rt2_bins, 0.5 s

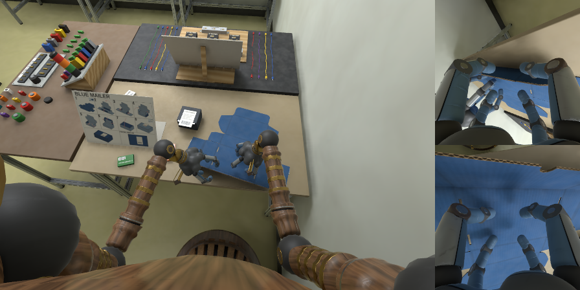R 575 -46 38, 5 28 -96, 79 58 21, 73, tips 0 -47 179, 47 0 179, 0 46 179, -47 0 179. L 489 121 85, 15 -56 -81, -29 76 -58, 74, tips 0 47 179, 47 0 179, 0 -47 179, -47 0 179. Base. Camera 99 12 1020, 49 8 -87, 16 -99 0

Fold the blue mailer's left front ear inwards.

0 119 132 111 143 127 118 159 128 128 128 128 128 128 128 128 128 128 128 128 144 149 115 133 141 97 157 128 128 128 128 128 128 128 128 128 128 128 128 128 128 128
